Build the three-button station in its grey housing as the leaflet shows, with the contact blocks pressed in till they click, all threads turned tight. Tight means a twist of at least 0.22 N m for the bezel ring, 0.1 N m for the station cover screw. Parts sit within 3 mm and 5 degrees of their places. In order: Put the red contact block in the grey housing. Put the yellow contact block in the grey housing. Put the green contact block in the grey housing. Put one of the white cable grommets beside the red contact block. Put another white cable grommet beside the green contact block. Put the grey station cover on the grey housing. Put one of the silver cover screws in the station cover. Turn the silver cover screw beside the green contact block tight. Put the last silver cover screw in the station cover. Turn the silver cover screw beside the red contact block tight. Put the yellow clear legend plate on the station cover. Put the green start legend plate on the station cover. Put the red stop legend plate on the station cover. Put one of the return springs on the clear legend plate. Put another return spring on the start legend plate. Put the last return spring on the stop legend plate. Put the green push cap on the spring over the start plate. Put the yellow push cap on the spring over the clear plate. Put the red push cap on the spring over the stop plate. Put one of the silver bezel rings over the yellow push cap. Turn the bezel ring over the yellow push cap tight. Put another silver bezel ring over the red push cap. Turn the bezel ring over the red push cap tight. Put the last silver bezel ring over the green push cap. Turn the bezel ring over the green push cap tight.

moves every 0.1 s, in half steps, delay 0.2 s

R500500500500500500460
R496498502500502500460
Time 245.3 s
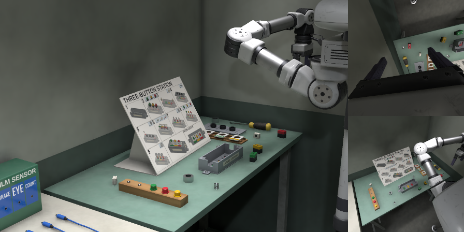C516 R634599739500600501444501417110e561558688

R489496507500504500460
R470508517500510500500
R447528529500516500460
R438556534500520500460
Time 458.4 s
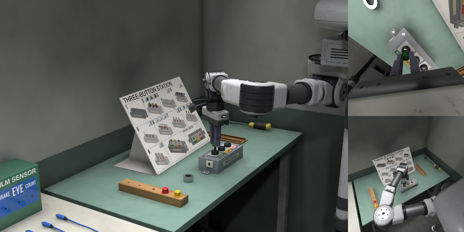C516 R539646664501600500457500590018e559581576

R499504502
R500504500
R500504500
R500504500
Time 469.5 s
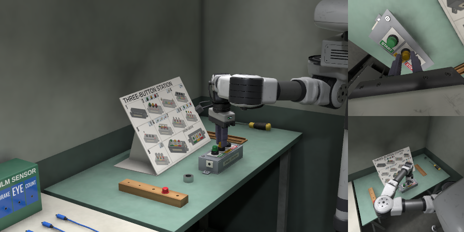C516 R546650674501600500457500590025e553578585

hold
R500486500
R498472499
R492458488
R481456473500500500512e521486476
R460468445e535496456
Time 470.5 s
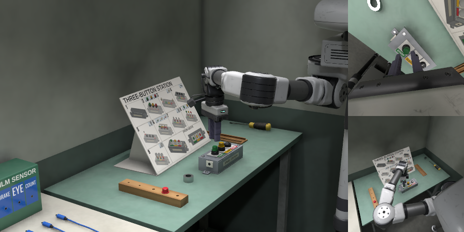C516 R535641658501600500457500590037e563576573

R421502386
R420502388
R420500388
R421500386
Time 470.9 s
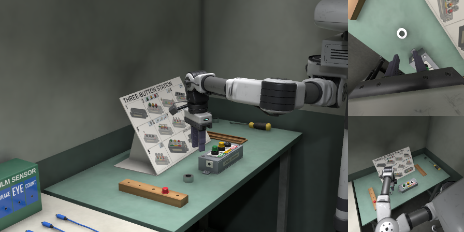C516 R519641635501600500457500590037e574577564

R421502386
R423508390e505518494
R428516400500500503500
R445538425
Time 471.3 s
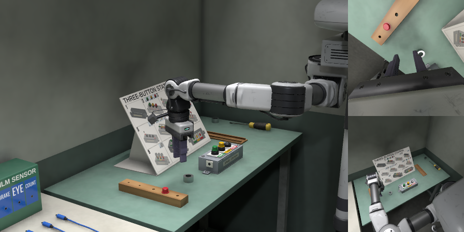C516 R503641612501600500457500590037e577579561

R463556451
R482554477
R494536492
R500516500
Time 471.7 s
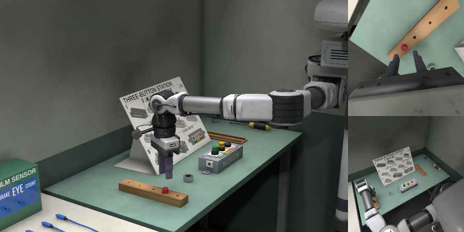C516 R494650600500600501457500590037e576585561

hold
hold
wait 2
R500512500
R501524498
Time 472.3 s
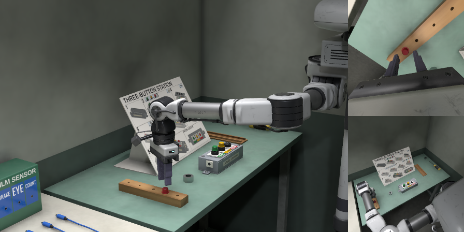C516 R494652600500600500457500590037e576586561

R501532498
R501530498
R500522500
R500514500
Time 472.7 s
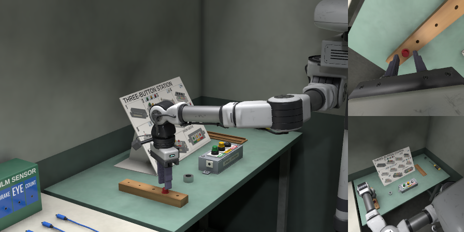C516 R495657599500600500457500590037e576589561

hold
R500504500
R500500500500500500477
R500500500
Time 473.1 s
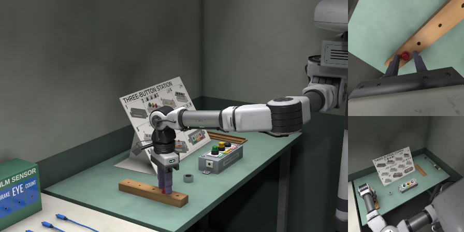C516 R495660599500600500457500590037e576590561

hold
hold
hold
hold
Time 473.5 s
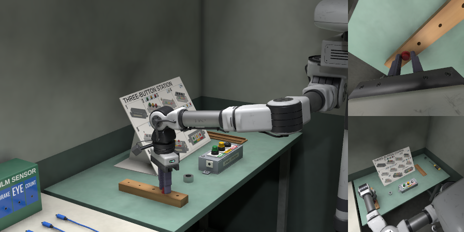C516 R495660599500600500457500590018e576590561

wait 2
R500486500
R500466500
R505430507
R511402517
R531394544
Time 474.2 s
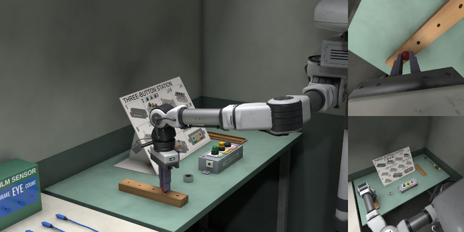C516 R495655599500600500457500590018e576586561

R549410573
R566446598498500499500e503470503
R576478611
R582498619
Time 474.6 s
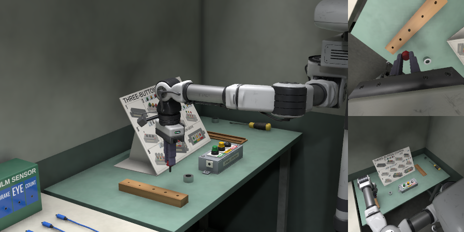C516 R502636610499600500457500590018e578576561

R582500619
R582500619
R582500619
R582502619
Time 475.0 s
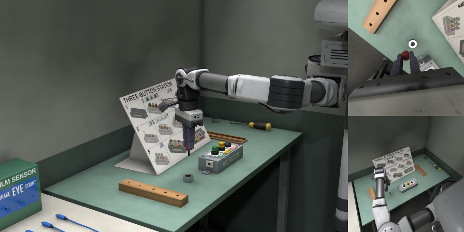C516 R518634634500600499457501590018e574573564

R582500619
R582500619e438490568
R581500615e435492576
R574502610e437490583
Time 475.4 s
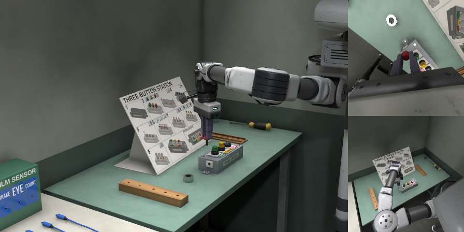C516 R537634661500600499457501590018e563570575

R568504599e445488584
R551520572e458500569
R531534544e471512544
R513538519e485518521
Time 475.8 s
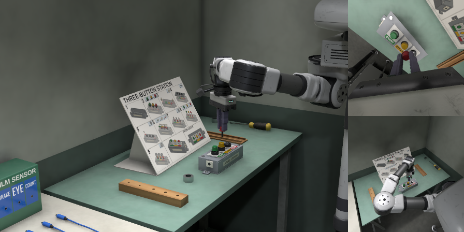C516 R550635680500600500457500590018e551568592

R503528505
R500514500
hold
hold
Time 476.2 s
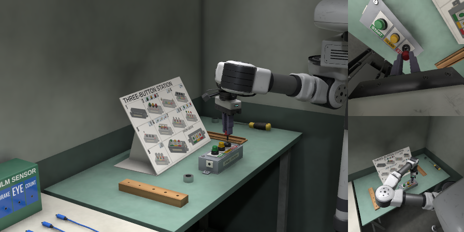C516 R552642684500600500457500590018e549571595

hold
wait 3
R500510500
R500520500
R502524501
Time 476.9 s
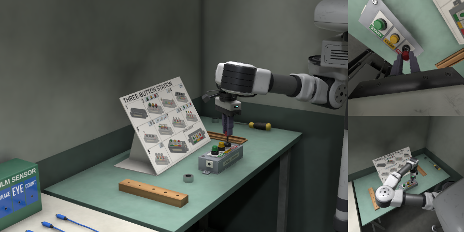C516 R552643684500600500457500590018e549571594

R502522501501500498500
R502516501
R498508499
R498504499
